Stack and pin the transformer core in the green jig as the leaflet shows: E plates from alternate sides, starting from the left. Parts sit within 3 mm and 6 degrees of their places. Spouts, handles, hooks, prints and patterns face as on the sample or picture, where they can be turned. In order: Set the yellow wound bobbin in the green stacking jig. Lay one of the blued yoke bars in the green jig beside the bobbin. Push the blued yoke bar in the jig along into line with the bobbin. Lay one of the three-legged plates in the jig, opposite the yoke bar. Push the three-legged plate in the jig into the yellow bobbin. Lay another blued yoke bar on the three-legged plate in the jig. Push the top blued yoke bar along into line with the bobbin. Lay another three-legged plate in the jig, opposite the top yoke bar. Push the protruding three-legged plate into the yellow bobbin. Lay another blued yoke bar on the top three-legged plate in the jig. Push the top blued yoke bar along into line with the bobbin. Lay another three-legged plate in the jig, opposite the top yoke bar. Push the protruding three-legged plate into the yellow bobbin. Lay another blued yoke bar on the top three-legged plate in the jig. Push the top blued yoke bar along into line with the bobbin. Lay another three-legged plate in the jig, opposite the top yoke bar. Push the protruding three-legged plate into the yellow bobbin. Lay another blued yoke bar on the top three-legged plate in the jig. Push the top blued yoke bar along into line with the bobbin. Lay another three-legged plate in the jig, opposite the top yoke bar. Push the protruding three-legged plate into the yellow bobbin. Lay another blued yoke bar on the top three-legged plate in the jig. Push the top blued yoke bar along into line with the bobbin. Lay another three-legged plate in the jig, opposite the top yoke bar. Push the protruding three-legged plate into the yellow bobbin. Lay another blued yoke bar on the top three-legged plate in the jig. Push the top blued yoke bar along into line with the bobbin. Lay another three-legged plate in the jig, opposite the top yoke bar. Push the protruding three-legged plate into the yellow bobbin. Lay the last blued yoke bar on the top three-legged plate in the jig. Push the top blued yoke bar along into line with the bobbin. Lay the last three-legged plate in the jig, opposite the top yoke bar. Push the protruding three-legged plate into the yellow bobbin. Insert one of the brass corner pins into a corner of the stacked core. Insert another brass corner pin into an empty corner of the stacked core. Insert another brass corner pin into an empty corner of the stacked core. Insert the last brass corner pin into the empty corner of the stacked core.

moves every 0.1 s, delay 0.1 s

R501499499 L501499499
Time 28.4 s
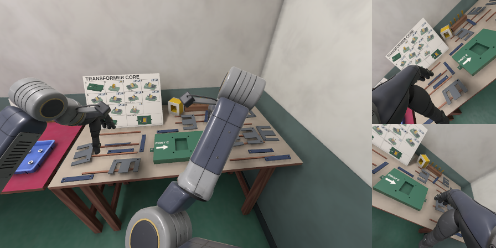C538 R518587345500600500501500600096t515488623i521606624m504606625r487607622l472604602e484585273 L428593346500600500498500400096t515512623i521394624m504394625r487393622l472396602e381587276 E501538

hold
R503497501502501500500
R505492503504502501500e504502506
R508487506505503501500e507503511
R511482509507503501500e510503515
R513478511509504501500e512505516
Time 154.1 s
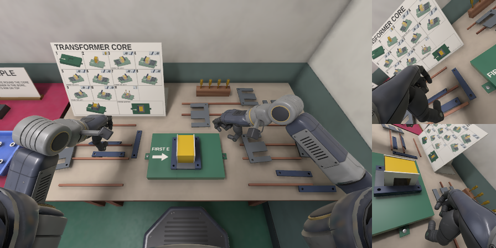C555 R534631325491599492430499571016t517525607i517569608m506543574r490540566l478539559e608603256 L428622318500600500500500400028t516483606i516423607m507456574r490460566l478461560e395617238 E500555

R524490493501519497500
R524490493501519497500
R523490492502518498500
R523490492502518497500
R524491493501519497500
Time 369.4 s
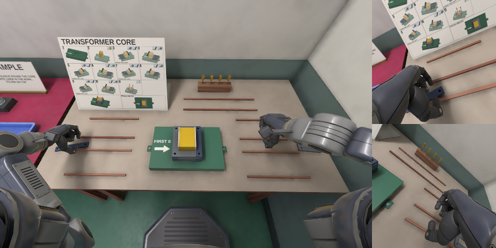C555 R563622318500600500500500600016t517525607i517569607m507544574r490540566l479539559e622548243 L385642322522598502517499401017t517476607i517431607m506456575r490459565l479461559e417630243 E500555

L473508500500498500500e485494499
L485506499
hold
hold
hold
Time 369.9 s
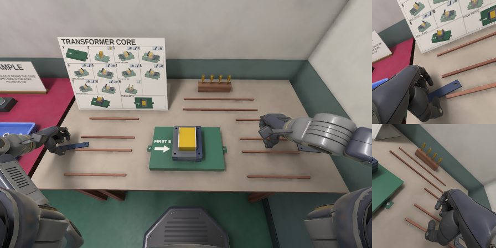C555 R563622318500600500500500600016t517525607i517569607m507544574r490540566l479539559e622548243 L377644322522598503518499402017t517476607i517431607m506456575r490459565l479461559e413629243 E500555

hold
hold
L501500500
hold
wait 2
L500507499500500501500
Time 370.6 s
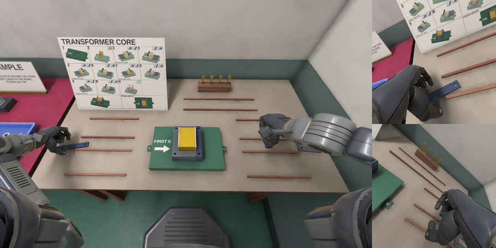C555 R563622318500600500500500600016t517525607i517569607m507544574r490540566l479539559e622548243 L378644322521598503518499402017t517476607i517431607m506456575r490459565l479461559e413629243 E500555

L499515500
L500516500
L500513499
L500508499
hold
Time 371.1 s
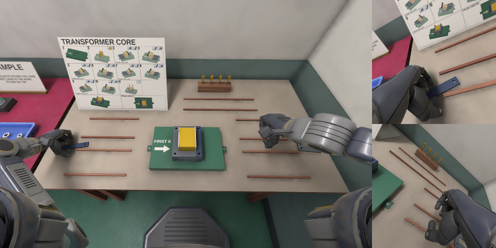C555 R563622318500600500500500600016t517525607i517569607m507544574r490540566l479539559e622548243 L377651322521598502518499402017t517476607i517431607m506456575r490459565l479461559e416630242 E500555

hold
Lt501496500i500504500
Lt501495500
Li500505500
Li500505500
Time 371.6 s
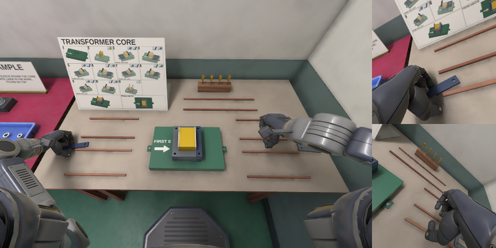C555 R563622318500600500500500600016t517525607i517569607m507544574r490540566l479539559e622548243 L377651322521598502518499402011t518471606i518435607m506456575r490459565l479461559e416630242 E500555

Lt500498500
Lt500498500i500499500
Lt500500499i501502499m500500499
Lt500498498i501504498m500500497r500500498l500499498
Lt500496498i501507497r500500497l501500497
Lm500500497l501499497
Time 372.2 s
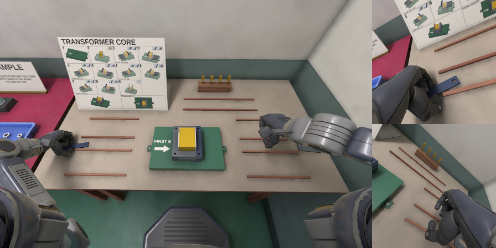C555 R563622318500600500500500600016t517525607i517569607m507544574r490540566l479539559e622548243 L377651322521598503518499402008t518470606i518438607m506456573r490459564l479461558e417630242 E500555

Lt500494498i501507498m500500497r500500497l501499497
Lm500500497r500500497
Li501508497m500500497l500500498
L500498499m500500497r500500497l500500498
L500496499
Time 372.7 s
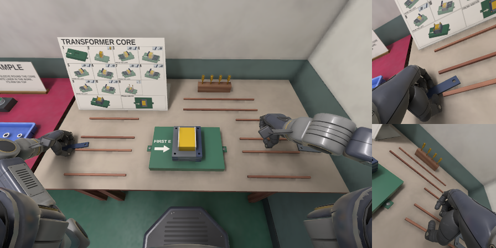C555 R563622318500600500500500600016t517525607i517569607m507544574r490540566l479539559e622548243 L377651322521598503518499402008t518470606i518438608m506456568r490459560l479460554e416630242 E500555

L499493499m500500497r500499497l500499498
L500490499
L500488499m500500497
L500488500m500499498r499499499l500499499
L500490500
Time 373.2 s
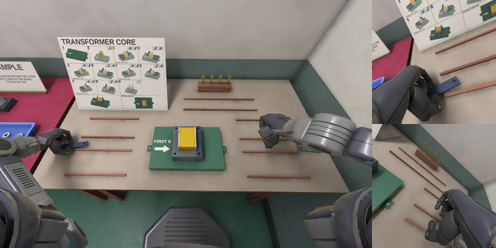C555 R563622318500600500500500600016t517525607i517569607m507544574r490540566l479539559e622548243 L377647322521598503519499402008t518470607i518438608m506456564r490458557l479459552e414629243 E500555

L500493499
hold
hold
hold
L508491500500504500500
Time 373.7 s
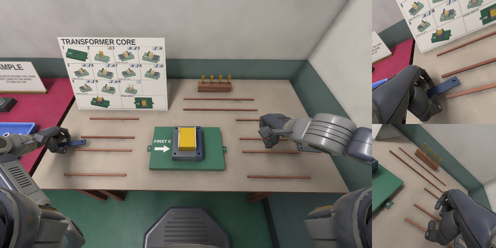C555 R563622318500600500500500600016t517525607i517569607m507544574r490540566l479539559e622548243 L377645322521598503518499402008t518470607i518438608m506455563r490458556l478458551e414629243 E500555

L517484501500508500500
L526482503500513500500
L533484504501516500500
L536487504501518499500e494498503
L537490504500518499500e493497503
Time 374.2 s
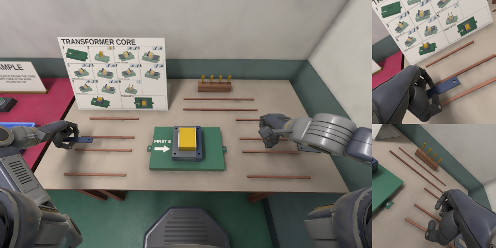C555 R563622318500600500500500600016t517525607i517569607m507544574r490540566l479539559e622548243 L392637324521598498494500400008t518470607i518438608m506455563r490458556l478458551e411628245 E500555

L536491504500518499500
L537491504500518499500
L537492504500518499500
L537493504500518499500
L537494504500518499500
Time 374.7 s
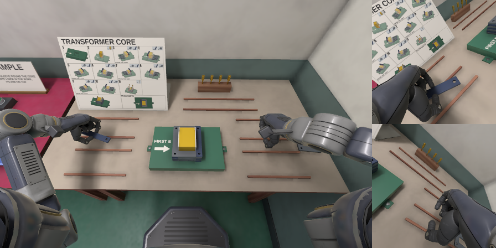C555 R563622317500600500500500600016t517525607i517569607m507544574r490540566l479539559e622548243 L412633326520598491461499408008t518470607i518438608m506455563r490458556l478458551e409626249 E500555

L537494504500518499500
L537494504500518499500
L537495503500518499500
L536496503500518500500e493493516
L537496504500517500500
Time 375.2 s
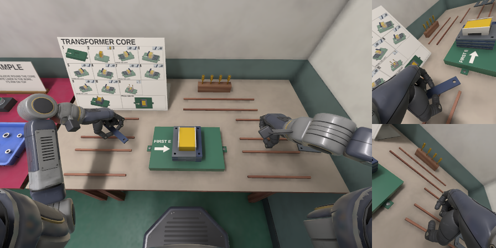C555 R563622317500600500500500600016t517525607i517569607m507544574r490540566l479539559e622548243 L432630328516597484432499427008t518470607i518438608m506455563r490458556l478458551e406624257 E500555

L537495504500517499500
L537496504499518499500
L537496504499518499500
L537496503500518499500
L538497503500517499500
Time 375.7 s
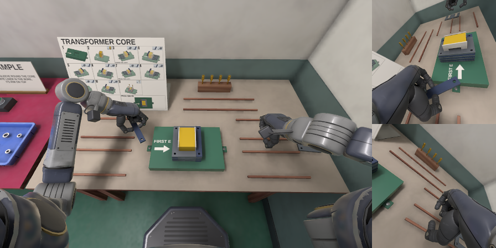C555 R563622317500600500500500600016t517525607i517569607m507544574r490540566l479539559e622548243 L452628330510597478411499454008t518470607i518438608m506455563r490458556l478458551e406619270 E500555

L538498503500517499500
L538498503500518499500e506486529
L537498503500518499500
L537498503500517500500
L536499502500516500500
